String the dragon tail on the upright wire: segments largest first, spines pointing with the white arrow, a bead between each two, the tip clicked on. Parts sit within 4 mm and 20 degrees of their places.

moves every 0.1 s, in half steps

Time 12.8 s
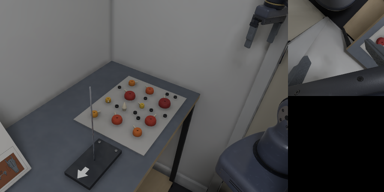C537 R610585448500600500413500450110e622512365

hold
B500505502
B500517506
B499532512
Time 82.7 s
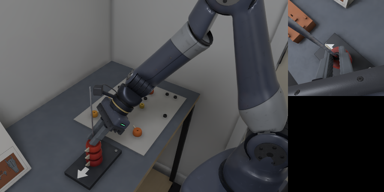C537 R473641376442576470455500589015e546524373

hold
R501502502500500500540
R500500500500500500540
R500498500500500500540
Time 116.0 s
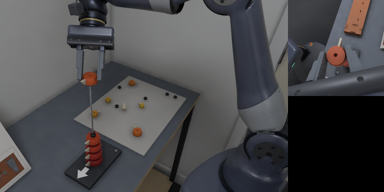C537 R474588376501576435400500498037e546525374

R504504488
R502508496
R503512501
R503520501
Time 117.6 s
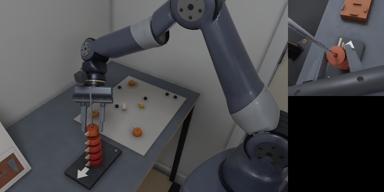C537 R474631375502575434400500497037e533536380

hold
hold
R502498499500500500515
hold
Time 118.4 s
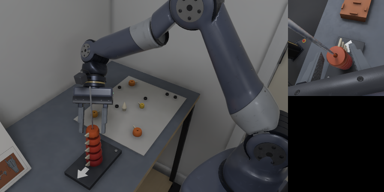C537 R474631375502575434400501497052e533536380

R503488538
R508488561
R519492578
R531502590
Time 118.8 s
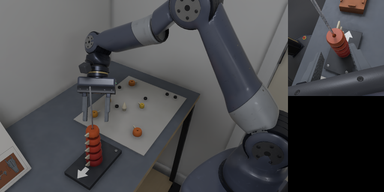C537 R476629388502575434400500497052e534538386

R541512590
R548518590
R549520585500504500500
R549522585501520502500
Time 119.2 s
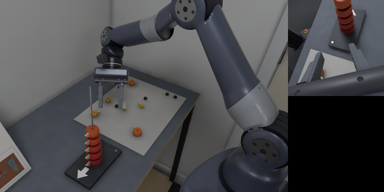C537 R485633407501575434400500499052e537542397

R549524585500536500500
R548522583500546500500
R546522584502550499500
R546522584502552499500
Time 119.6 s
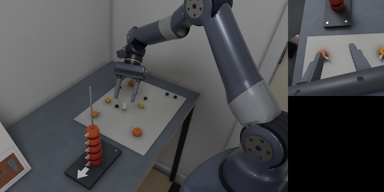C537 R495638424483575436403500526052e547543407

R547524586500554500500
R547522586501554502500
R547524586503552501500
R547526586502552499500
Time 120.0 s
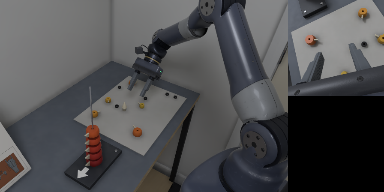C537 R506644445457575450425500566052e558545415

R547528586500552500500
R544528581500544500500
R540530571502536499500
R530528555502522499500
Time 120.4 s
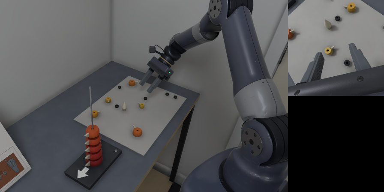C537 R516650463443575467451501587052e566549422

R521520537
R511510517
hold
R502498499
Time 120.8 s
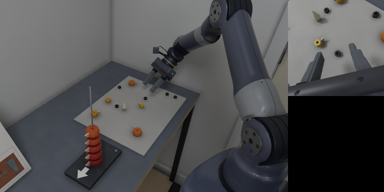C537 R519654468442575469454500589052e568552425

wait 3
R501498497
R498498497
hold
hold
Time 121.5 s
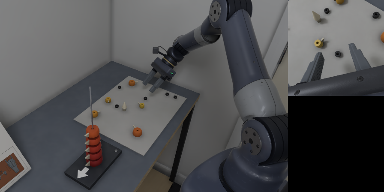C537 R519653468442576469454500589052e568552424

hold
R496512493501500502480
R491526489
R489538486
R490544488
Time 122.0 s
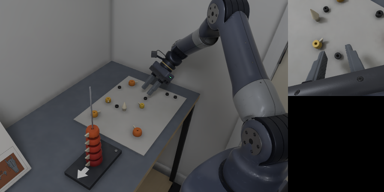C537 R517659466442575470454500589034e566554426

R495540492
R500530496
R502514499
hold
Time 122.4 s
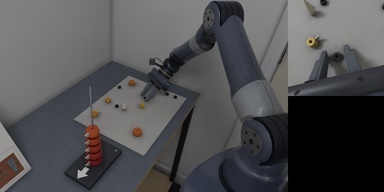C537 R516666465442575470454500589032e565558428

hold
hold
R502500499500500500468
hold
R501498497
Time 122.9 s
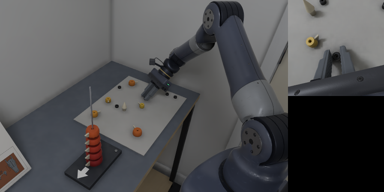C537 R516666466442575470454500589015e565559428

hold
hold
hold
R502488499
R502466499
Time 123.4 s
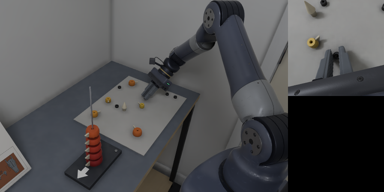C537 R516664465442575470454500589014e565558427

R498440494
R496420486
R488408470
R480408449
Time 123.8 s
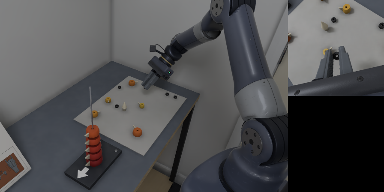C537 R514646461442575470454500589014e566546420

R473418434
R469426425
R466432417
R464436414
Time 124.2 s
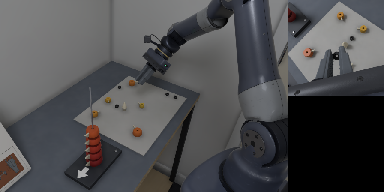C537 R507631444442576470454500589014e565532405

R464440414
R464442414
R464442414
R464442414
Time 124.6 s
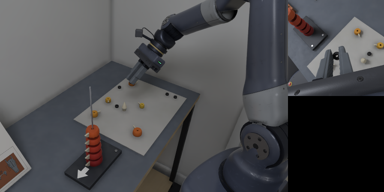C537 R498618425442576470454500589014e566522388

R464444414
R464444414500500500500
R466442413
R465442415
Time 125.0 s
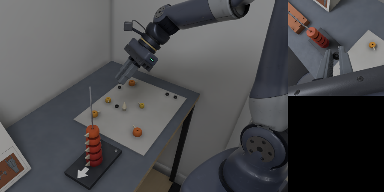C537 R490605406442576470454499589014e570516372

R464442414
R464444414
R466444417
R467446422
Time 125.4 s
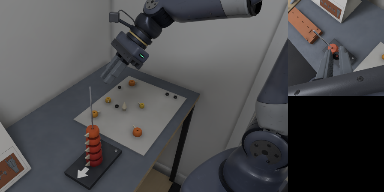C537 R481593388442576470454499589014e576513360

R472454433
R480464449
R489478471
R495490489
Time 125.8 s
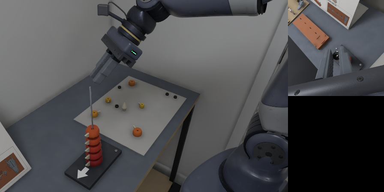C537 R477587378442575470454500589014e579512356

hold
R503500501
hold
R497500499
R490500495
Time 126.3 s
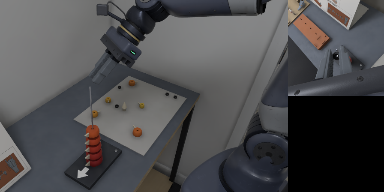C537 R476587378442575470454500589014e579512356

R485502491
R485504491
R487506494500502500500
R493506497
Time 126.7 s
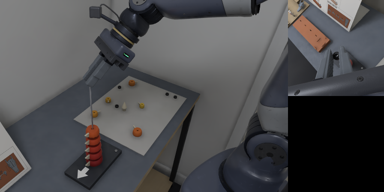C537 R473588376442576470454500589014e577512357

R500508500
R503510501
R501514502
R500522500
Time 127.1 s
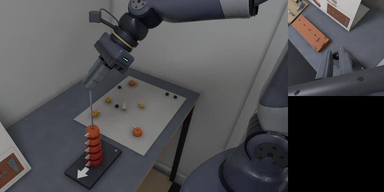C537 R472590376442576470455500589014e576512357

R502534499
R502546499
R500560500
R502572499
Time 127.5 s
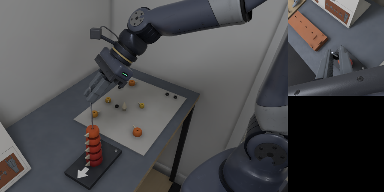C537 R473602376442575470455500589014e572513359

R502580499
R502584499
R500576500
R500566500
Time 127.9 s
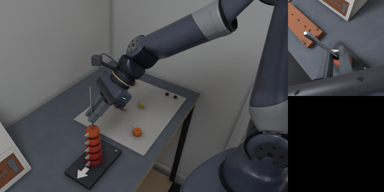C537 R473620376442576470455500589014e562516364

R502550499
R502536499
R502520499
R502508499
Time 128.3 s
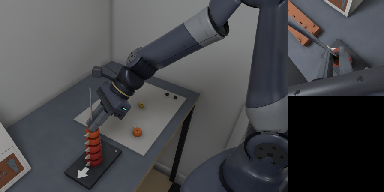C537 R473627376442576471455500589014e557518367

hold
hold
R500498500500498500537
hold
hold
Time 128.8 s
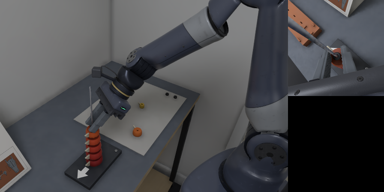C537 R473627376442576470454500589027e556518367

hold
hold
hold
hold
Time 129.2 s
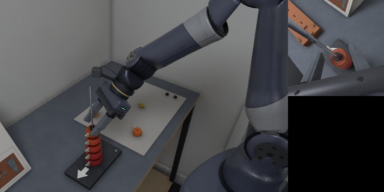C537 R472627376442576470454500589051e556518367

hold
R512496504
R527492513
R546494528498508501500
R560502543498520501500
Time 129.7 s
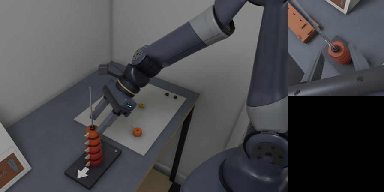C537 R478626379441575471456500590051e560517367

R564518552500534500500
R563538559500548500500
R555548560501550502500
R547550556500548500500
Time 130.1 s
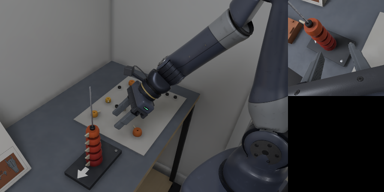C537 R491633391434575491486500599051e564516369

R543546549502544499500
R537542543502540499500
R533538541500538500500
R532536539500534500500
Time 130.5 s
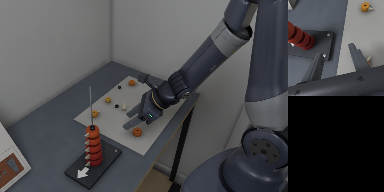C537 R500642401435575511517501599051e560519375

R536538541502534499500
R538538545502534499500
R537536543500528500500
R531528537
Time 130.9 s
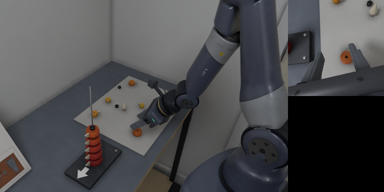C537 R508651410440576526539500592051e555523383

R522518524
R511508510502502499500
hold
R500498500500500500500
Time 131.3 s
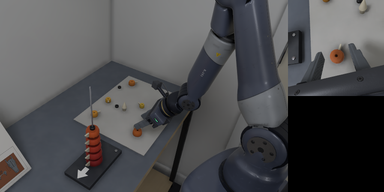C537 R511654413441576527541500591051e554525387

R500498500
hold
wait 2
R503500501
hold
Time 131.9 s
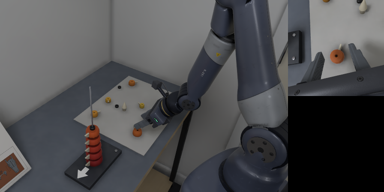C537 R511654413440576527541500591051e554525387

hold
hold
R494512499
R489526498
R489538498
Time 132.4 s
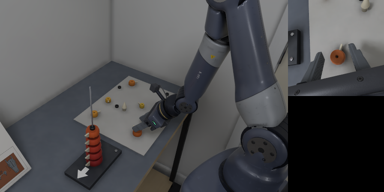C537 R509658413440576527541500591051e551528389

R492544498
R496540498
R499528498
R502514499
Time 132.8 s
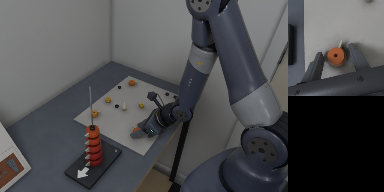C537 R508665412440576527541500591051e544536395

hold
hold
hold
R500500500500500500460
R500500500500500500460
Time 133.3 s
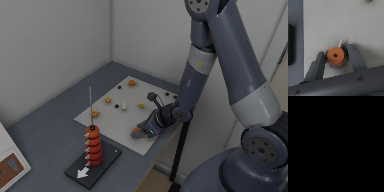C537 R508666412440576527541500591040e543536395

R502498499500500500460
R503498501500500500464
hold
hold
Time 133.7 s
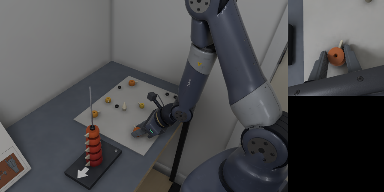C537 R508666412440576527541500591033e543536395

R502488499
R502468499
R498446497501498502500
R496426493500494500500
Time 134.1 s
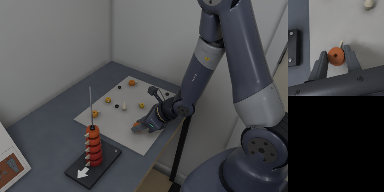C537 R507657412440575526540500592033e548530391

R492424491500488500500
R491440489500480500500
R489456490500474500500
R489466490498470501500
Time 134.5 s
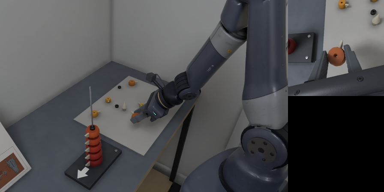C537 R505645410436575517525500597033e560521380

R490466488498468501500
R489466486500466500500
R485460484500460500500
R482454478499452498500
